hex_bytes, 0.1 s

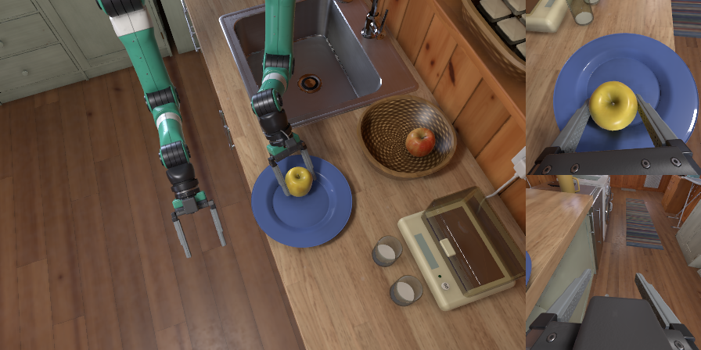R -204 989 297, 26 54 -80, -95 0 -31, 80. L 41 997 471, 32 79 -52, -85 0 -53, 72. Base. Camera 1940, -5 89 45, 100 6 0

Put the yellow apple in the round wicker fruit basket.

8008008008008008000008308007C48008008002AE800800800
